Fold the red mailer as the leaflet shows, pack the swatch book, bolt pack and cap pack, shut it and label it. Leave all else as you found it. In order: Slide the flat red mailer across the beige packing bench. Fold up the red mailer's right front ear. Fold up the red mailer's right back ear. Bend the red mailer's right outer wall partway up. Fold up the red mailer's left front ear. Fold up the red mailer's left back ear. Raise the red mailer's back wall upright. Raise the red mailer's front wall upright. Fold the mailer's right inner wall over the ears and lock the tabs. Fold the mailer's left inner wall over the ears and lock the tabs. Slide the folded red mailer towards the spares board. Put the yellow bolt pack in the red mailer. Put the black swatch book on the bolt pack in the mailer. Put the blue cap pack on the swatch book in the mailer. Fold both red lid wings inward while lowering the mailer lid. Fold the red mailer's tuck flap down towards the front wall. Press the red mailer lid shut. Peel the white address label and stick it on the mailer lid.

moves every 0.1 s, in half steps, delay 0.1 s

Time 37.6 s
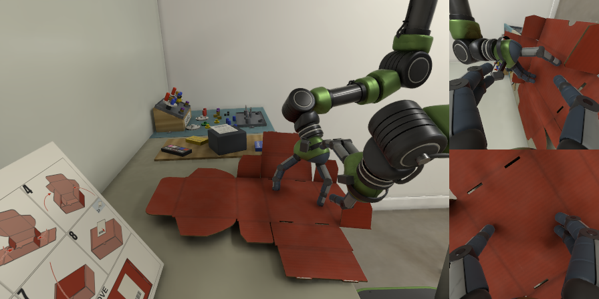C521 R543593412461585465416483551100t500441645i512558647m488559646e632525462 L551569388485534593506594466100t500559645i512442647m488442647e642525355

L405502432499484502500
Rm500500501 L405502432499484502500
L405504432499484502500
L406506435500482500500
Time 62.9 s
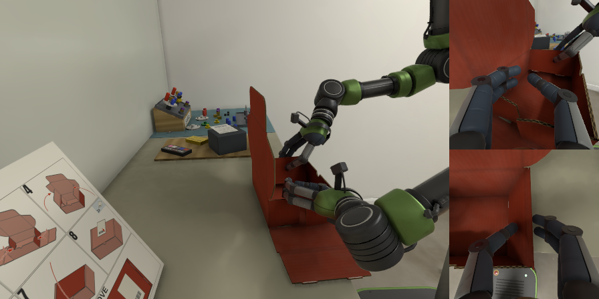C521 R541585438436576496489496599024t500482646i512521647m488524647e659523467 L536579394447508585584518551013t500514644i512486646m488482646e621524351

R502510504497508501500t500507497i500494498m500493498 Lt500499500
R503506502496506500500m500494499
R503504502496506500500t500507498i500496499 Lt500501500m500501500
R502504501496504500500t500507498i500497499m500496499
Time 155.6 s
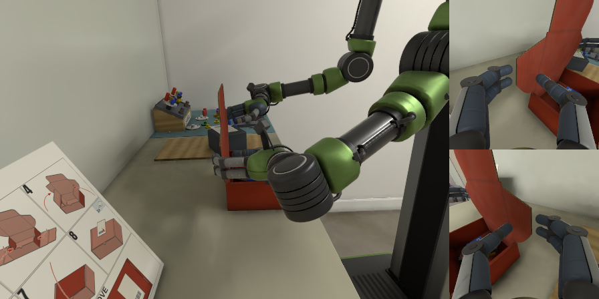C521 R502558472426517435434500575035t500473645i512526646m488526647e615525511 L498558391432517572573500569036t500527645i512474646m488474647e594512376

R492500490500498500500t500505500i500496500m500495500 Lt500496500i500505500m500505500
Rt500505500i500496500m500495500 L500498504t500496500i500504500m500505500
Rt500505500i500496500m500495500 Lt500496500i500504500m500505500
Rt500505500i500496500m500494500 Lt500496500i500504500m500505500
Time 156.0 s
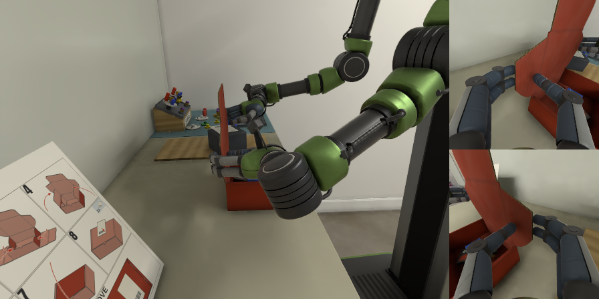C521 R500558471427517434433500574024t500479645i512521646m488520647e611525511 L497559393433518573574500568026t500522645i512480646m488480647e590510376

Rt500505500i500496500m500495500 L502498501t500496500i500504500m500505500
Rt500505500i500496500m500494500 Lt500496500i500504500m500505500
Rt500505500i500496500m500494500 Lt500496500i500505500m500505500
Rt500505500i500496500m500494500 Lt500496500m500505500
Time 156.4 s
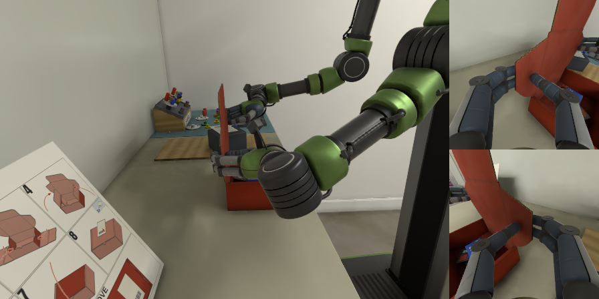C521 R500558471427517434433500574013t500485645i512517646m488514647e611525511 L497559393433518572574500568016t500518645i512484646m488485647e590510376

Rt500505500i500496500m500497499 Lt500496500i500505500m500505500
Rt500499500i500496500m500499499 Lt500496500i500505500m500505500
Rt500499499i500496500 Lt500496500i500505500m500501499
Ri500496500 Lt500501500i500505500m500500499
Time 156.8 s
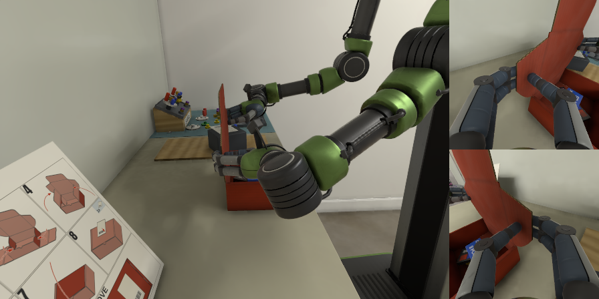C521 R500558471427517433432500574008t500487646i512512646m488513647e611525511 L497559393433518572574500568007t500514645i512490647m488489647e590510376

Ri500496501 Li500505500
Ri500496500 Lt500499500i500501500m500501500
Ri500495500 Lt500494499i500502499m500504499
Rt500502499i500498499m500498499 Lt500490496i500504497m500507497
Rt500506498i500496498m500495498 Lt500489495i500507496m500509496
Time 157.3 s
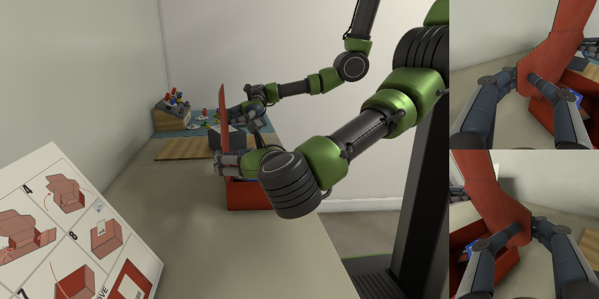C521 R500558471427517434433500574007t500486645i512508647m488512647e611525511 L497559393433518573574500568005t500513645i512492647m488489647e590510376

Rt500510496i500494496m500492497
Rt500510496i500493496 L502496501i500507497m500508497
hold
hold
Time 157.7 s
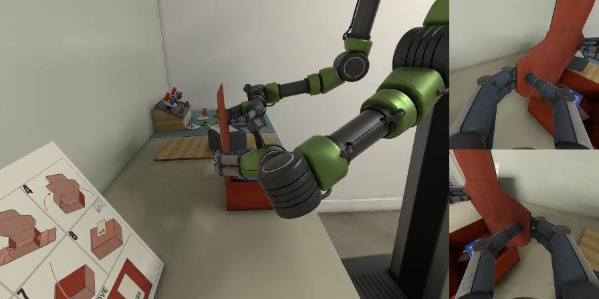C521 R500558471427517433432500574003t500488644i512507646m488509646e611525511 L497558393434518573574500568002t500511644i512493646m488490646e590510376

Lt500491497
hold
Ri500494498
hold
R506498501 L507498500
R519498500500506500500 L521498501501494503500
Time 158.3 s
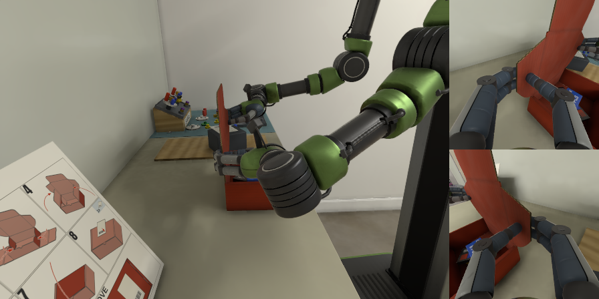C521 R500558471427517433432500574003t500488644i512507646m488509646e611525511 L497558393434518573574500568002t500511645i512493646m488490646e590510376

R535500495500512500500 L535498504499488502500
R549500487500520500500 L551500512500480500500
R556500480500526500500 L558498520500474500500
R551500472500534500500i500494497m500492497 L554500527502466501500
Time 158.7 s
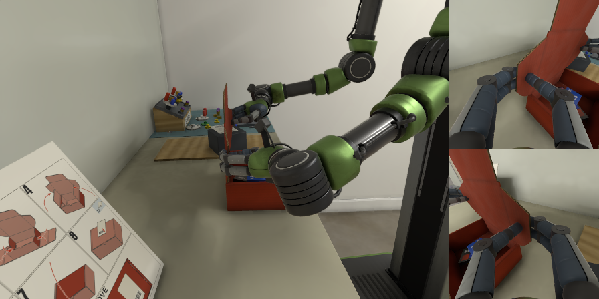C521 R505559470423518439438500578001t500490643i512506646m488510646e623526509 L502559393428518568569501573001t500510644i512493646m488490646e604518382

R543500467499538502500 L543500533502460501500t500494497i500507497m500510496
R532500461499542502500t500502500i500491496m500490496 L535500539502458501500
R526500457499544502500 L529500545502456501500t500497499i500510496
R521500449500544500500 L524500554502456501500
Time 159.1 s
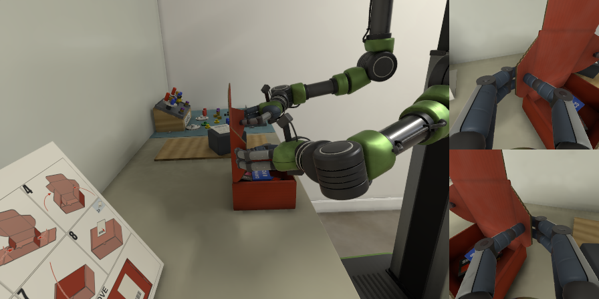C521 R511558465411517458457500590000t500493643i512508646m488509645e638525510 L509558398415517550551500586000t500507643i512492646m488491646e623525393

R517502445500544500500m500494498 L519502558500456500500
R509502442498542499500 L514502559500456500500m500505498
R504502446500542500500 L509502556500458500500
R500504456500536500500t500505498m500497499 L505504547502464501500
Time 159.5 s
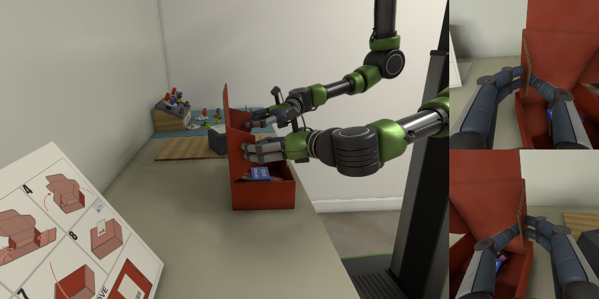C521 R513558458404517479478500598000t500491644i512507646m488507645e641525514 L511558405406517530530500595000t500509644i512493646m488493645e636526399

R500504465499530502500 L504506537501472503500t500493497m500503499
R505510473499522502500 L508510526501478503500
R519520483500510504500 L520520517500490504500
R533532492500500507500t500507497i500491497m500498499 L534530506500500507500
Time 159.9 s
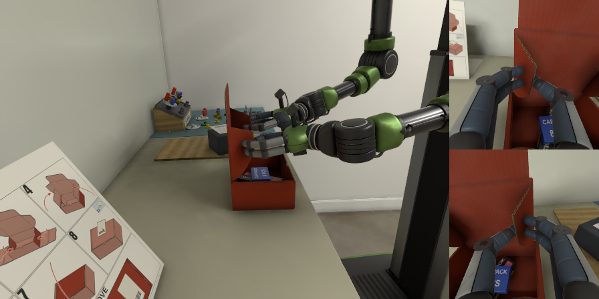C521 R513559452401516499499501600002t500489645i512509646m488507645e637525516 L512559410402516510510500600002t500511645i512491646m488493645e647525401

R541542501501492510500 L540540498501508510500
R544552505501488514500 L543552495502514513500
R542562508500484516500 L540564491501518514500
R534570513499482518500 L533572487501520517500i500511496m500501500
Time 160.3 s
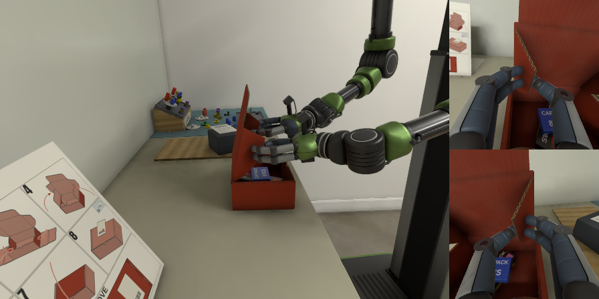C521 R519563452401510496496501600002t500489645i512510647m488506645e639525518 L517563410401510512512499599002t500510645i512490646m488494645e648525402

R524562519499480518500 L525566482501522517500
R515542523499478513500i500487495m500499500 L513546478502522513500i500513495
R510524522499480506500 L507526476500520504500
R506512513500486500500
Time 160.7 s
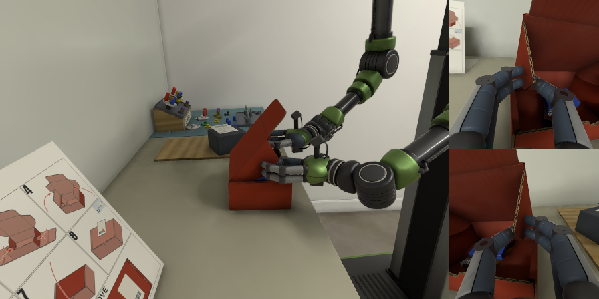C521 R524573456401499485485500599000t500490644i512507646m488507645e639525516 L522573406403499524524500597000t500510645i512493646m488493646e639526400

Ri500491496m500498499 Li500509497m500503499
R502502501
L499500502500502500500
L499500502
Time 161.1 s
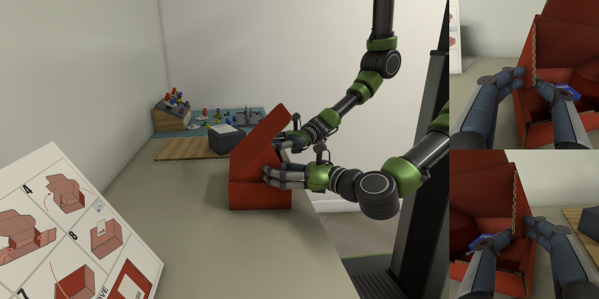C521 R525574457402500480480500598000t500490644i512506646m488507645e640525515 L523574405404500528528500596000t500510645i512494645m488492646e637526399

hold
hold
Rt500509496i500491496m500496499 Lt500494497i500506497
Rt500517490i500484492m500489495 Lt500498499i500502499m500501500
Rt500524485i500478488m500483492 Lt500501500i500499500m500499500
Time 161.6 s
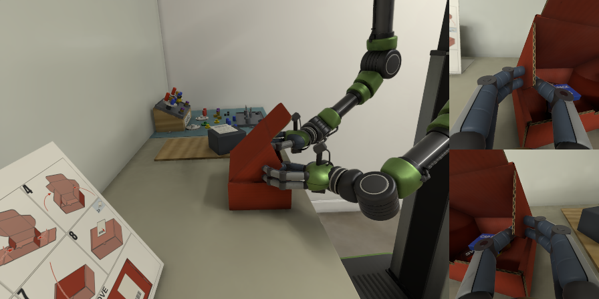C521 R525574457402500480480500598000t500490644i512506646m488507645e640525515 L523574405404499528528500596000t500510644i512494645m488492646e637526399

Lt500502500i500498500m500498500
Rt500524486i500477488 Lt500503500i500497500m500496500
Rm500483491 Lt500504500i500496500m500495500
Lt500504500i500493500m500495500
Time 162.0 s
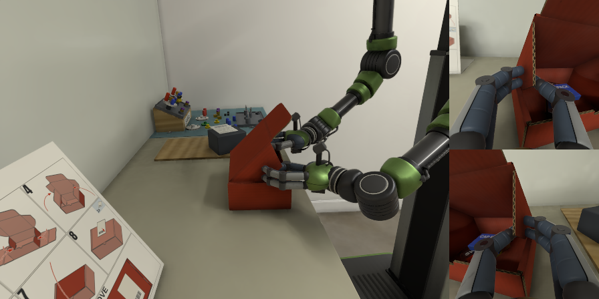C521 R525574457402500481481500598000t500491643i512506645m488506645e640525516 L522574405404499528528500596005t500512645i512491646m488490646e637526399

Lt500503501i500493501m500496501
Lt500502501
Li500498501
L505500499t500501500m500499500
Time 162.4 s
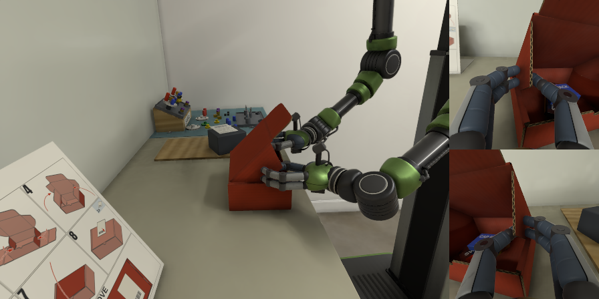C521 R525574457402500480480500598000t500491643i512505645m488506645e640525516 L522574405404500528528500596015t500516645i512484646m488485647e637526399

L537500489m500499500
L572498477499500497500
L577490460496494486500
L558478449495490474500
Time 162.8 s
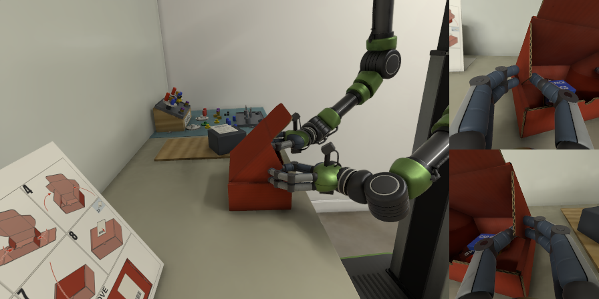C521 R525574457402500480480500598000t500491643i512505645m488506645e640525516 L531574402404502528528500596016t500517645i512484647m488484647e643526403

L531464444494486464500
L514456445499484458500
L504446451504480458500
L499438458511480458500t500503500i500497500m500496500
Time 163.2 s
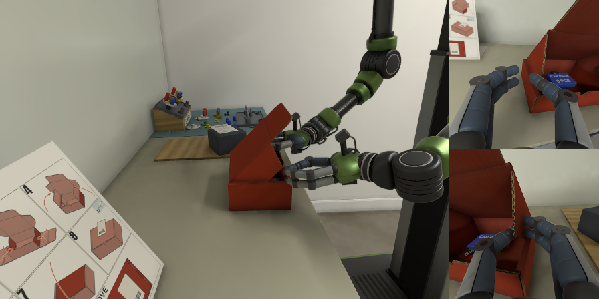C521 R525574457402500480480500598000t500491643i512505645m488506645e640525515 L534568392405524520519496598016t500517645i512484647m488484647e651525409

L496432463515478460500t500512500i500489500m500488500
L496428467516478461500t500520500i500481500m500480500
L493426477518480462500t500525500i500475500m500475500
L491420488519480460500t500518500
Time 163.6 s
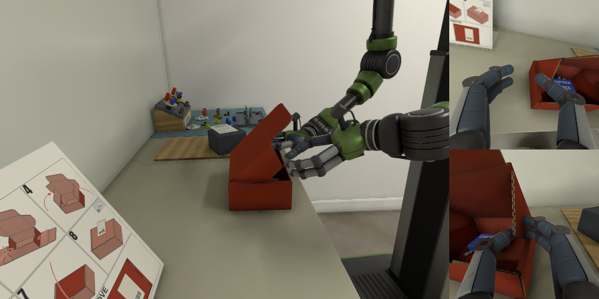C521 R525574457402500480480500598000t500491643i512505645m488506645e640525515 L534559387410542512507486599043t500531646i512471647m488471647e653524410

L487414502521482461500
L487408513522484459500
L487406522523484460500
L486406531523484460500
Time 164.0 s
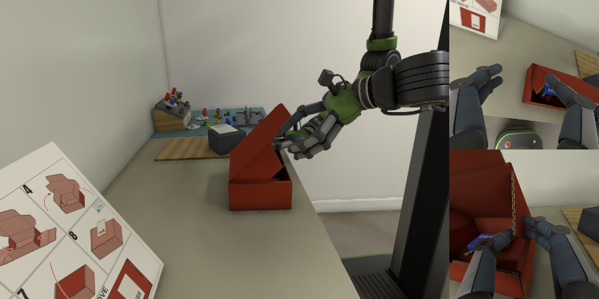C521 R525574457402500480480500598000t500491643i512505645m488506645e640525515 L532545387421561509492475597071t500545646i512456647m488456647e652524408

L486416555522484462500
L487430581520486466500
L490450610517486471500
L493468629515486474500
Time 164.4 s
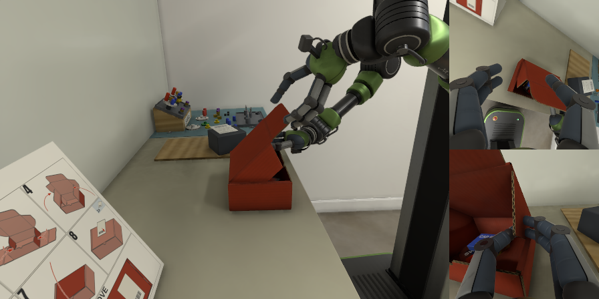C521 R525574457402500480480500598000t500491643i512505645m488506645e640525515 L530532397435575511478467592072t500545646i512456647m488456647e646526403

L494480640513488478500
L494484643513488478500
L494486643513490478500
L494486643512490479500
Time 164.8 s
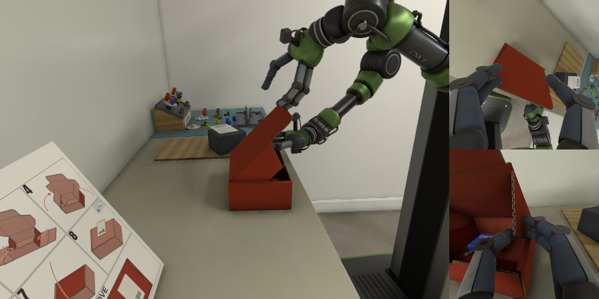C521 R525574457402500480480500598000t500491643i512505645m488506645e640525515 L528528420446583512466465587072t500545646i512456647m488456647e643526400

L496498640511490481500
L497514638509492485500
L500536626506494490500
L506552608505498496500
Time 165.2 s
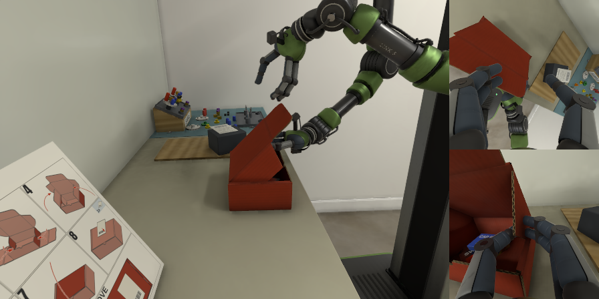C521 R525574457402500480480500598000t500491643i512505645m488506645e640525515 L528530446455588514456465583072t500545646i512456647m488456647e634526400

L523556572505500508500
L540556535508502518500
L547558507509502524500
L541564497510500527500
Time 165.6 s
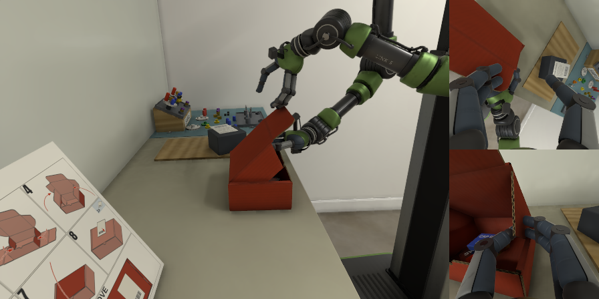C521 R525575457402500480480500598000t500491643i512505645m488506645e640525516 L531538455450585516458460582072t500545646i512456647m488457647e638526399

L526570495509500524500
L511576497508500521500
L492578498507500520500
L480574498507500520500m500495501
